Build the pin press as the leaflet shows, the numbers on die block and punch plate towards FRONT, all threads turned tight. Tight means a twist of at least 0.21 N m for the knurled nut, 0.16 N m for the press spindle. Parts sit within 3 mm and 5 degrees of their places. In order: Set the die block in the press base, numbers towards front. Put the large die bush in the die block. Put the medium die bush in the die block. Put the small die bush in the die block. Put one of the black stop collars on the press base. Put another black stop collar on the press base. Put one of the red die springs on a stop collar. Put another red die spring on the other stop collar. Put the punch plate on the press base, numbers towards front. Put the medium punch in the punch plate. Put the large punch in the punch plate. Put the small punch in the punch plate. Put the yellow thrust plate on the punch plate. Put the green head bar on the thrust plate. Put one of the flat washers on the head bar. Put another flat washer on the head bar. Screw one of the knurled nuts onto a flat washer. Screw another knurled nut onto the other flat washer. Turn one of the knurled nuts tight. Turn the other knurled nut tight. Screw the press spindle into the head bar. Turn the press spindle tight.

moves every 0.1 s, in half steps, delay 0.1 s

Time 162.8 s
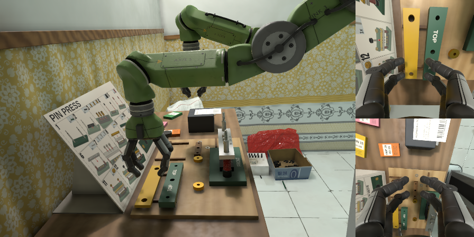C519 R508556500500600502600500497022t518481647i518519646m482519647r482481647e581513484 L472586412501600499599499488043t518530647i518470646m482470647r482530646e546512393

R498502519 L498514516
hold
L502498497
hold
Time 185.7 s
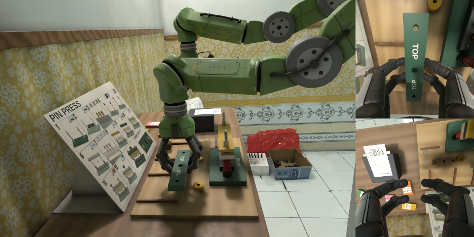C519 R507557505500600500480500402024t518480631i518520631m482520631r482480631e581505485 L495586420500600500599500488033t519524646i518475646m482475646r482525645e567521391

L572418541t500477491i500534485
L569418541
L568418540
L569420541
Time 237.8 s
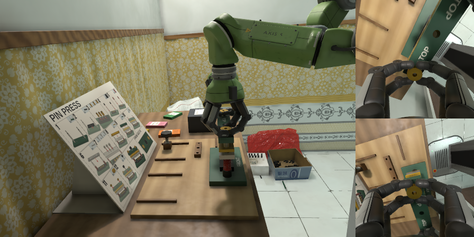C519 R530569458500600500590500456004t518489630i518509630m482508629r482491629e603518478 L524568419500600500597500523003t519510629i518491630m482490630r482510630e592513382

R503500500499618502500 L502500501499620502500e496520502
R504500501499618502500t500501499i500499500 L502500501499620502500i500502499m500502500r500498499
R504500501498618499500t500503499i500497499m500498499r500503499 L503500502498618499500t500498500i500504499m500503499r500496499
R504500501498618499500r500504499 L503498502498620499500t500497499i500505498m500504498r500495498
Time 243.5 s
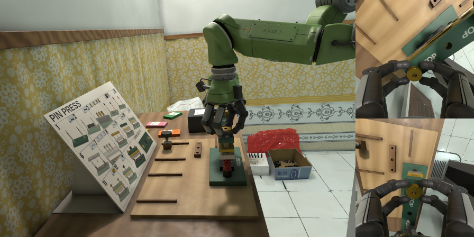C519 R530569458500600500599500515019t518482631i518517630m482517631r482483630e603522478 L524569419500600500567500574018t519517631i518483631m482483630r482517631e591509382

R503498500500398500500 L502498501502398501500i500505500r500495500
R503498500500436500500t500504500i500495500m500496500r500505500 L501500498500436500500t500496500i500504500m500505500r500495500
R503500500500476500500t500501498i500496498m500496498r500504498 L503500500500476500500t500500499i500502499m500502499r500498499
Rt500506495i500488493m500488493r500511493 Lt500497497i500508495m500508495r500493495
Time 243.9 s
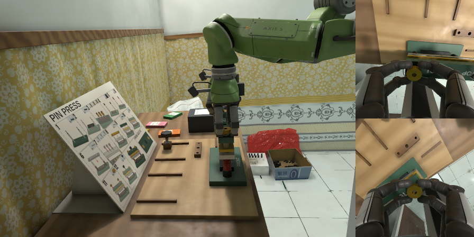C519 R530569458500600500567500575009t518488631i518513631m482512631r482488630e602523478 L524569419500600500504500600008t519512631i518488631m482487631r482512631e592507382

Rt500510492i500483488m500483488r500517488 Lt500496496i500509494m500509494r500491494
R501498498500510500500t500507494i500487491m500489492r500512492 L502498501499510502500t500497498i500507496m500507496r500493496
R501496498500550500500t500508497i500488494m500491496r500510495 L502496501499550502500i500506496e499514502
R501496498500594503500t500505498i500491496m500493497r500508497 L502496501500594500500t500499499i500506496m500505497r500494497
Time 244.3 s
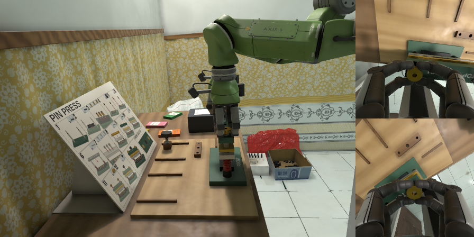C519 R530569459501600500567500574001t518491628i518508628m482506627r482493627e602523478 L524569419500600500505500600003t519509628i518491629m482491628r482509628e592507381

R503496500500616503500t500504499i500493497m500494498r500506498 L502498501500614500500t500498499i500507496m500506497
R503498500500620500500t500503499i500495498m500496499r500504499 L502498501500618500500m500505497
R503498500498620499500t500502499i500497498m500498499r500502499 L502496501500618500500t500499500i500506497r500495497
R503498500500618500500t500501499i500498499m500499500r500501499 L502498501500618500500i500505497m500504498e497520500
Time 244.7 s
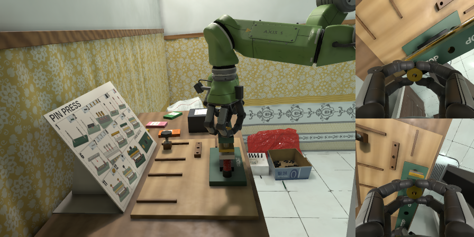C519 R530569458500600500600500506002t519490629i518508629m482507628r482493629e603520478 L524569419500600500574500568002t519509628i518491629m482491628r482509628e592511382

R503500500500618500500t500500499i500499499m500501500r500500499 L502498501500618500500t499500500i500504498m500503499r500496498
R503500500500618500500i500499500r500499500 L502498501500618500500t500501500i500503498m500502499r500497498
R503500500500618500500t500501500i500501500m500501501 L502498501500618500500
R503500500500618500500 L502498501500618500500
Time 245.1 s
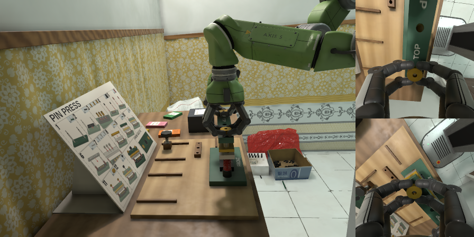C519 R529569458500600500567500426004t519489630i518509629m482508629r482491629e603516478 L524569419500600500599500485003t518510628i518491629m482491628r482509629e591515382

R504500501500618500500i500499499m500499500r500501499 L503498500500618500500
R504500501500618500500t500502499 L503498500500618500500t500499500r500495498
R504500501499618502500r500502500 L503498500499618502500i500504498m500503499
R504500501499616502500r500501500 L503498500499618502500
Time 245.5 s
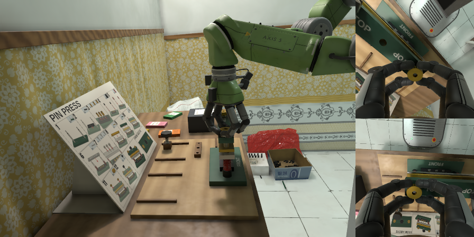C519 R529569458500600500484500401004t519489630i518510630m482508629r482491629e604512478 L524569419500600500551500414003t519510628i518491629m482491628r482510629e591518382

R506500499498616499500 L503498500498618499500
R506500499498618499500 L500498500498618499500
R504500498500618500500 L500498500500618500500i500503498r500496498
R504500498500618500500i500499500 L501498498500618500500m500501499
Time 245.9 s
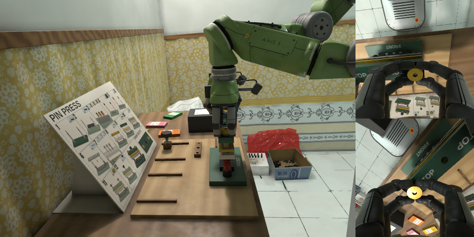C519 R529569459500600500414500450004t519490630i518510630m482509629r482491629e604508478 L524569419500600500465500406003t519510629i518492629m482492628r482510629e591521382

R504500498500618500500 L500498500500618500500r500497498
R504500498500618500500 L500498500500616500500i500502498
R504500498500618500500t499500500 L502498501500616500500t500501500
R504500498500618500500e502488501 L502498501500618500500e492530504
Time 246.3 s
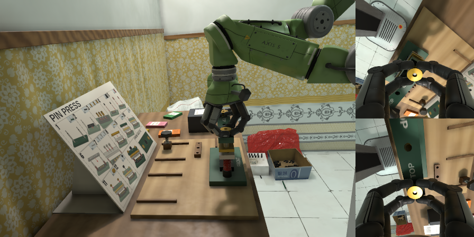C519 R530569459500600500407500536004t519490630i518510630m482509630r482492629e604503478 L524569419500600500405500468003t519510629i518491629m482491628r482509629e590524382

R504500498500618500500r500500501 L502498501500618500500i500503498
R503500500500618500500m500499500 L502498501500618500500t500499500
R503500500502618501500i500499500r500499500 L502498501500618500500t500501500i500501499m500500499r500499499
R504500498502608501500t501500500i500501500m500501500 L502498501500608500500t500504501i500497500m500496501r500504501
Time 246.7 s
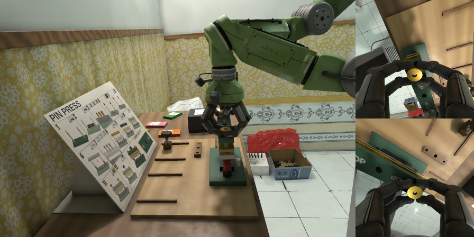C519 R530569459500600500469501595005t518489630i518510630m482509630r482491630e604502478 L524569419500600500416500554005t519511629i518490629m482491628r482509629e589529383

R504500498499568502500t500499500i500502500 L503498500500568500500t500506502i500494501m500493502r500507502
Rt500498500i500503500m500502500r500498500 Lt500505502i500494501m500493502r500507502
R503500500500504500500t500497500i500503500m500503500r500497500 Li500495501m500493502
Rt500495500i500506500m500506500r500494500 L503500500500500500500m500497501
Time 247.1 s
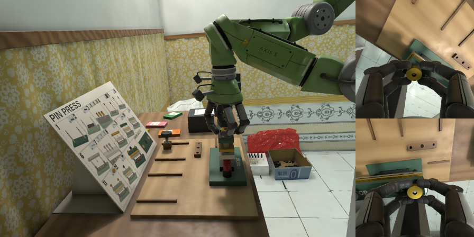C519 R530569458500600499521501598008t518488630i518512630m482511630r482490629e604502479 L524569419500600500454500589015t519516630i518485630m482485630r482515630e589530383

Rt500494500i500506500m500506500r500493500 Li500499500
Rt500496500r500495501 L501500498m500501500
R501498498500492500500t500499500i500502500e500508500 L501500498500492500500
R501498498500454500500i500500501r500499501e500520500 L503500500500454500500
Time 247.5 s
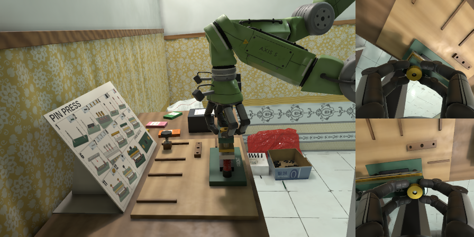C519 R530569458500600500521500598020t518482630i518518630m482516630r482484629e604502478 L524569419500600500454500589019t519517631i518482631m482482631r482517631e588530383

R502498501500412500500m500500501 L503500500500412500500
R502500501500394500500i500499500 L502498501499394502500
R503500500500392500500 L501498498499392502500
R503498500502390501500 L501498498500390500500
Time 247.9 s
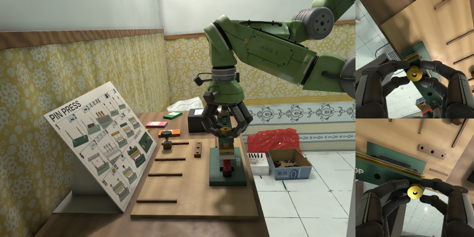C519 R530569458500600500467500594019t518482630i518518631m482517631r482483630e604506478 L524569419500600500415500552018t519517631i518483631m482483631r482517631e589528383

R501498498500390500500 L503498500500390500500
R501500498500390500500 L503500500500390500500
R502500501500390500500 L502500501502390501500
R502498501500390500500e498520499 L502498501502392501500
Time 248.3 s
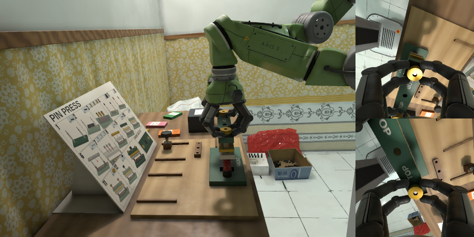C519 R530569458500600500408500539019t518483630i518517630m482517631r482483630e604509478 L524569419500600499404500472018t519517631i518483631m482483631r482517631e590525383

R503498500500390500500 L503498500500392500500
R501498498500392500500 L503500500500390500500e500490500
R502500501500392500500 L501500498500390500500
R502500501500390500500 L500498500500392500500
